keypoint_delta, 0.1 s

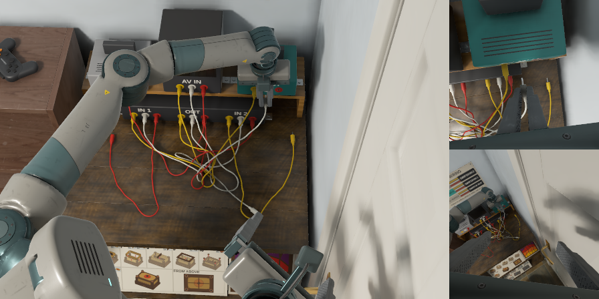R 83 851 388, 22 69 69, 73 36 -58, 128. L 94 1373 1080, 7 99 13, 100 -7 -5, 11. Base. Camera 1527, -1 83 56, 100 1 0

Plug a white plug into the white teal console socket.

R499500501500500499500500499 L503516521493499504515498503 B500500500
